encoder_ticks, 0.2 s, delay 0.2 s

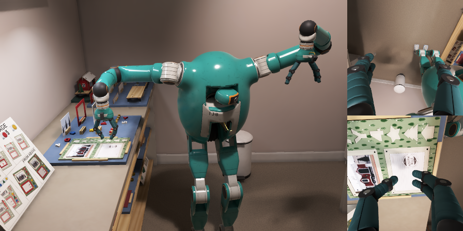R joints -47 64 60 117 -92 90 93, 165 -581 93, 1 3 -100, 16 99 3, 30, tips 0 -24 145, 12 23 146, -12 23 146. L joints -54 107 108 123 -55 109 -41, 268 348 335, 0 0 -100, 0 -100 0, 126, tips 0 75 145, 12 -74 147, -12 -74 147. Torso joints 444. Base. Camera 1666 -434 745, -93 11 -35, 13 99 -3
1509,2775,2728,3379,997,3072,3103,30,0,-24,145,12,23,146,-12,23,146,1434,3262,3281,3451,1425,3286,1587,126,0,75,145,12,-74,147,-12,-74,147,444,0,0,2048

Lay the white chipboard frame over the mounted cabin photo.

1499,2774,2734,3409,982,3077,3129,29,0,-24,145,12,23,146,-12,23,146,1434,3262,3281,3451,1425,3286,1586,126,0,75,145,12,-74,147,-12,-74,147,444,0,0,2048
